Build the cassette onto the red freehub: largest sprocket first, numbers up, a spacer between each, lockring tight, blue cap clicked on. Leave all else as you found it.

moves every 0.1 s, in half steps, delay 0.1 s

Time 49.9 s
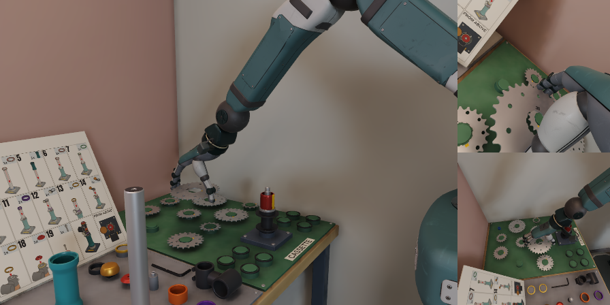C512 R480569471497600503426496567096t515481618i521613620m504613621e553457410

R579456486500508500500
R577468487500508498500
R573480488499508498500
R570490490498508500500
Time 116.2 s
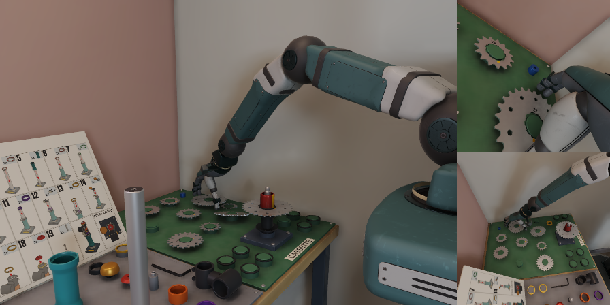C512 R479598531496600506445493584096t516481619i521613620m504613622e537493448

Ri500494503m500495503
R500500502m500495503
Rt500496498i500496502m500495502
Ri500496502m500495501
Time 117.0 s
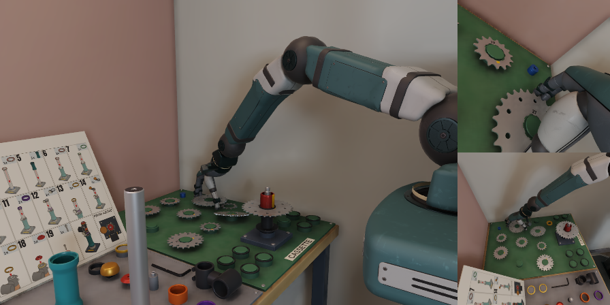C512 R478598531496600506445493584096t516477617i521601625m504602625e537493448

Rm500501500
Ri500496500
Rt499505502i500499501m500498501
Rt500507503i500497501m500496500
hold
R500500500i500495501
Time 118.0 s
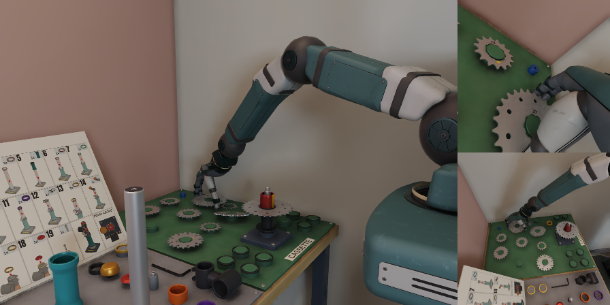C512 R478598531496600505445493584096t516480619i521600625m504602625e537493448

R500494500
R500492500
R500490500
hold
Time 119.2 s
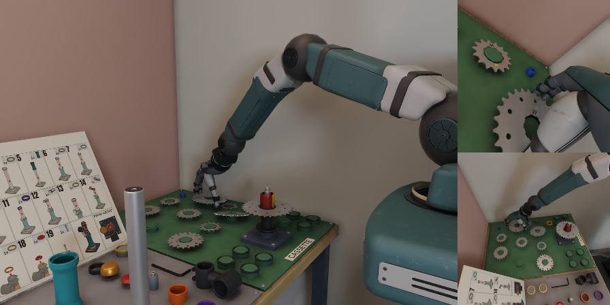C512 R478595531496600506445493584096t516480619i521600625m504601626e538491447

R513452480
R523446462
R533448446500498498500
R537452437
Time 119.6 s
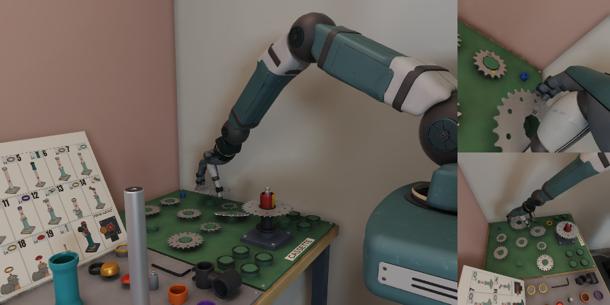C512 R483585524496600506445493583096t516480619i521600625m504601626e541478442

R540454433499498498500
R541454431499498498500
R541456431
R539456431499498498500
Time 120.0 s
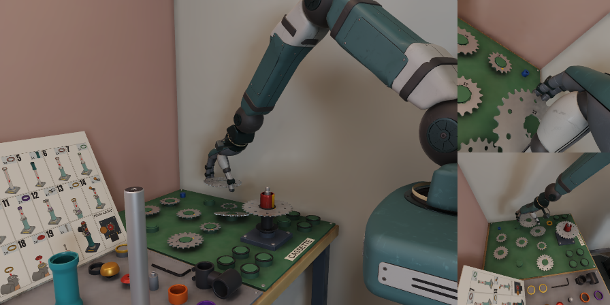C512 R493574508497600506444493582096t516480619i521600625m504601626e547463433

R539456431
R541454431499498498500
R541454431
R540458433499498498500
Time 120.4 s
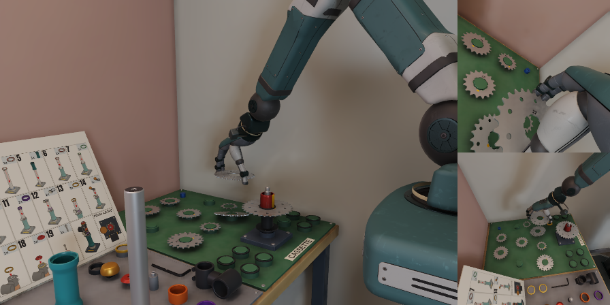C512 R500566495498600506443494582096t516480619i521600625m504601626e554450421

R538468435
R538478435500498498500
R537488439
R534496442
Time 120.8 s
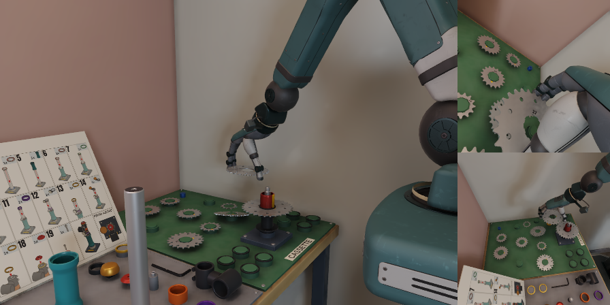C512 R508561481498600506441494581096t516480619i521600625m504601626e562443410

R534500442498500500500
R534502442498498500500
R531506448
R527514455
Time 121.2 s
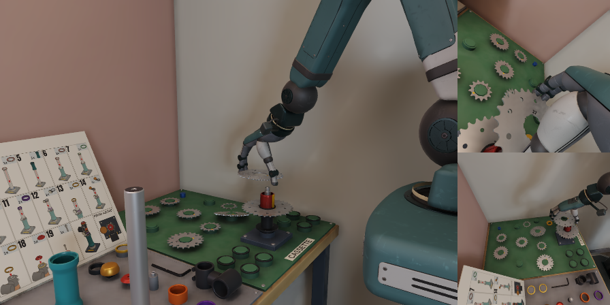C512 R516562468498600506441494580096t516480619i521600625m504601626e566439402

R517524471
R509530486
R503532497
R500530500
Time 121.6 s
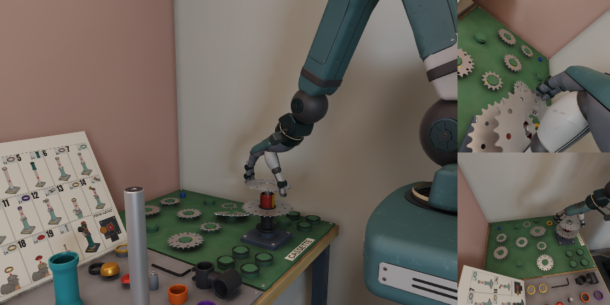C512 R518567465498600506441494580096t516480619i521600625m504601626e565440405

R500518500
R500506500
hold
hold
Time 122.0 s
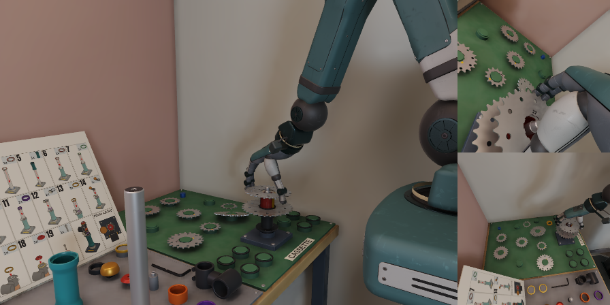C512 R518570465498600506441494580096t516480619i521600625m504601626e563441407

R500502500
R498504500502498500500
R498506500
R500506502
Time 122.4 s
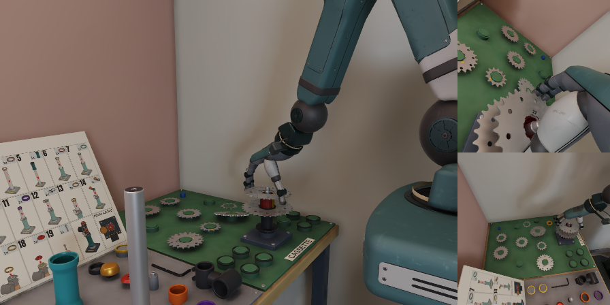C512 R517571465498600506440494580096t516480619i521600625m504601626e562442408

R500504502
R500502500
hold
hold
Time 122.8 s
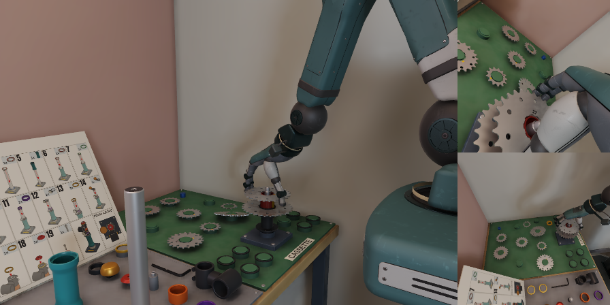C512 R517571465498600507440493580096t516480619i521600625m504601626e562442408

hold
hold
R502500500500498498500
hold
hold
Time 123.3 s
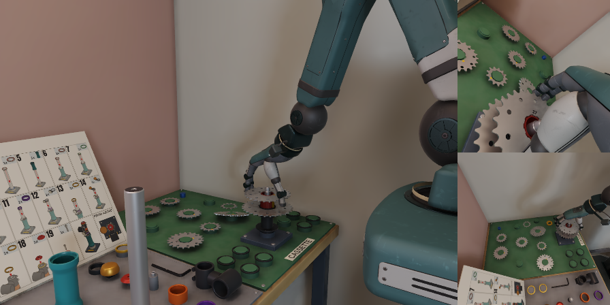C512 R518572465499600507439494579096t516480619i521600625m504601626e562442408

R500498500
hold
hold
hold
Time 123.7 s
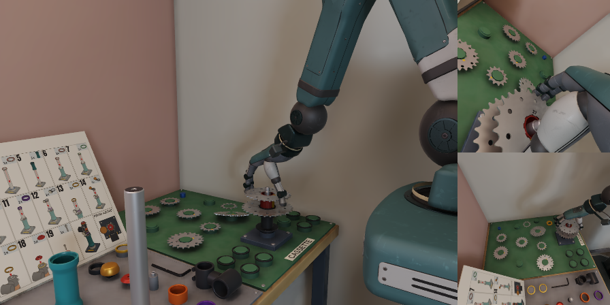C512 R517571465499600507439494579096t516480619i521600625m504601626e562442408

R500502500t499503501i499495501m501497500
R500506500
R500508500
R500510500
R500512500
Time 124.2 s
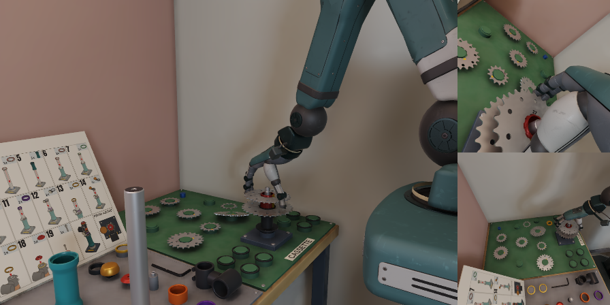C512 R517573465499600507439494579096t516480618i521600625m505601626e561443410

R500514500
R500514500
R502512500
R502508500
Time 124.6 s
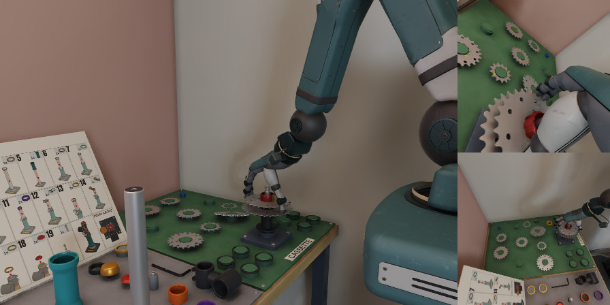C512 R517576465499600507439494579096t516479618i521600625m505601626e559445412

Rt499503501i500496501m500498500
R500500500t500501500i500499500m500499500
Rt500499499i500501500m500501500
Rt503497498i500502500m500503500
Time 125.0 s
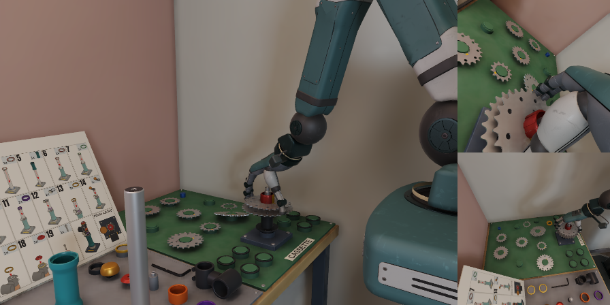C512 R517577465499600507439494579096t516479618i521600625m505602626e559445413

Rt502497499
Rt499498499i500502500
Rt500502501i500509496m500507497
Rt501506503
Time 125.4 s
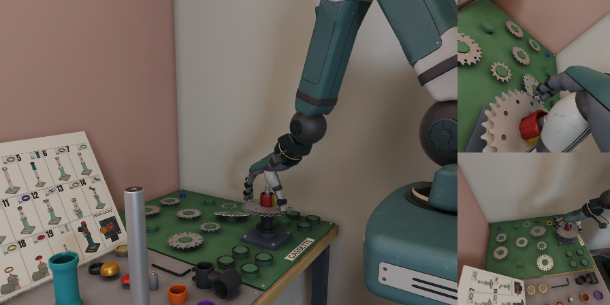C512 R517577465499600507439494579096t517476617i521605624m505605625e559445413

Rt500507504i500506497
Rt498505503i500502499
Rm499501500
Rt500503501
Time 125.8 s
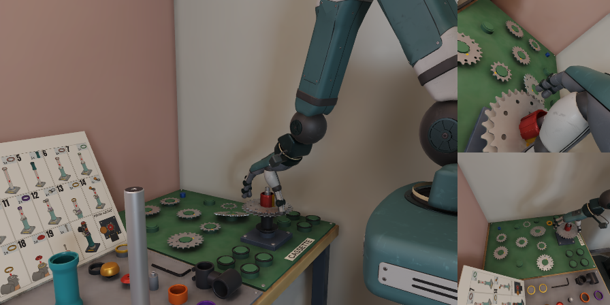C512 R518576465499600507439494579096t517481620i521610621m505611623e559445413

Rt499504501
Rt498504501
R500490500t497505501
R498474501
R500452502
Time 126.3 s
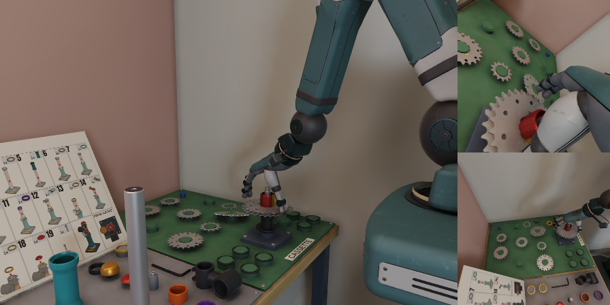C512 R518575465499600507439494579096t516484621i521610621m504611623e560443410

R500432500t500499500
R500430498
R500444498
R500464500t500499500
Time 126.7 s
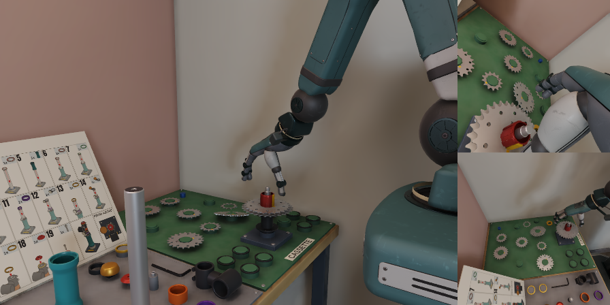C512 R518562465499600507439494579096t515484621i521610621m504611623e568438399

hold
hold
hold
hold
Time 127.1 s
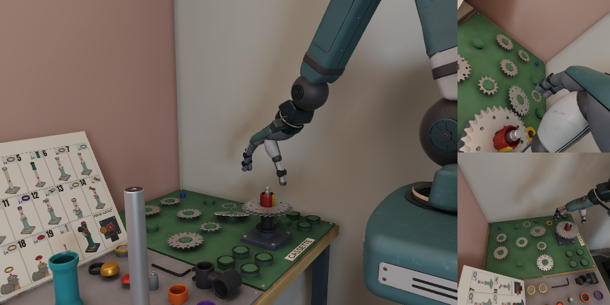C512 R518559465499600507439494579096t515483621i521610621m504611623e570438398

R500500500 B495500500
B483500500
B468500499
B459500499
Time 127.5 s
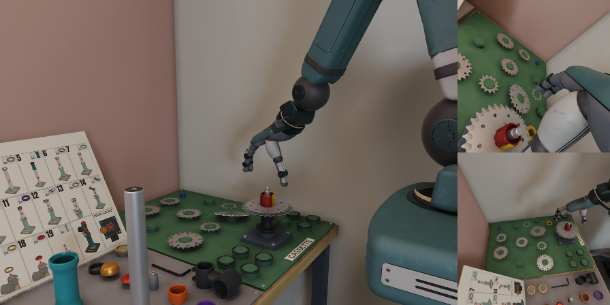C512 R521559463499600506439494579096t515483621i521610621m504611623e575438394

B461500499
B472500500
hold
hold
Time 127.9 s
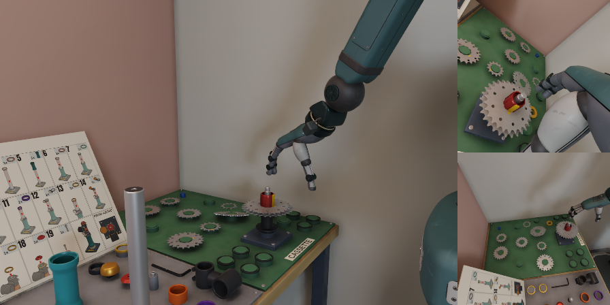C512 R533559454498600507439494579096t515483621i521610621m504611623e585438386

hold
hold
hold
hold
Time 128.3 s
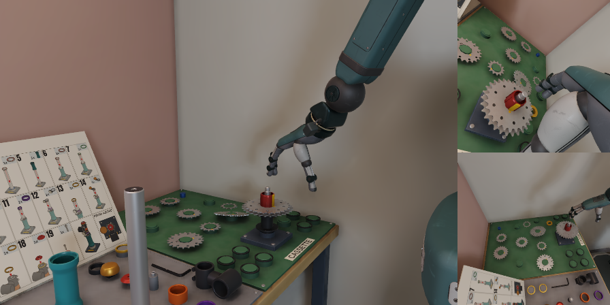C512 R533559454499600507439494579096t515483621i521610621m504611623e584438387

hold
hold
R489500487500496500500t500502501i500498501m500498501
R473502473500490500500t500512504i500489504m500488503
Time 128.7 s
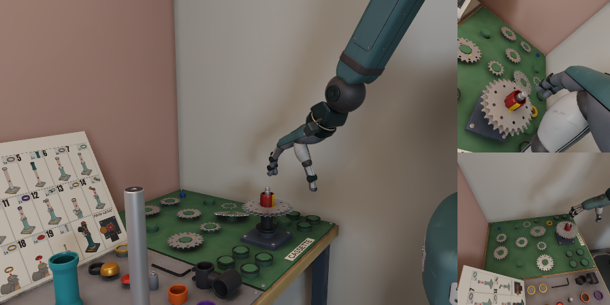C512 R532559453499600507438494579096t515484621i521610622m504611623e584438386

R457502455498484500500
R444502442498480500500i500491502m500489501
R433502433498476500500t500505501i500489501m500488500
R428506428496476501500i500487500m500488500
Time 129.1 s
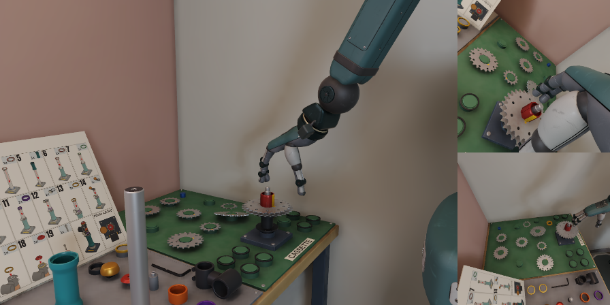C512 R523559444498600506430495571089t515495625i521599625m504598625e582438384

R434520429496478501500t500505500i500488500m500488500
R442538433496480499500t500510500i500489500m500488500
R459564445496484499500t500510500i500490500m500489500
R477584458498490500500t500509499i500495500m500495500
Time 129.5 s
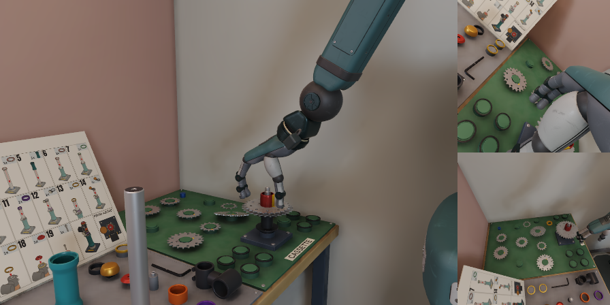C512 R510565431498600503419497559065t515503625i521583625m504582625e573440387

R487590466498494501500t500509500i500496500m500497500
R490584471498496501500t500505500i500499500
R493564478498496500500t500506500i500493499m500496499
R495542485t500503500i500499500m500499500
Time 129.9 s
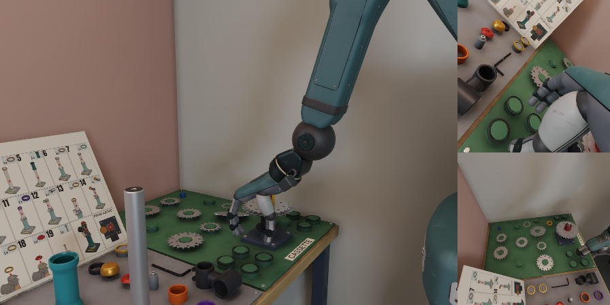C512 R508583424498600501417498555051t515512625i521578625m504578625e558449395

R498522491t500501500
Rt501510499i500495500m500498500
R499500498500500500500t500502500i500501500m500501500
hold
